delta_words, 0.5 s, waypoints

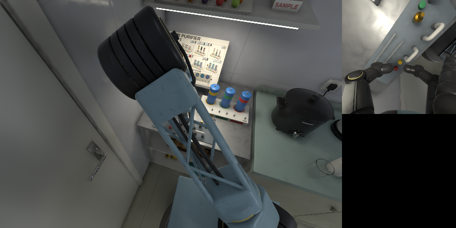R 63 771 534, -1 100 -2, 30 -1 -95, 23, tips 0 -26 158, 30 120 161, 0 20 160, -30 124 158. Base. Camera 1674, 0 81 59, 100 0 0

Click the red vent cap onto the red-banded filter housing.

R left 68 down 54 near 8 ccw 3 close 1t500502500i500505496m500502500r500501499 B500500500
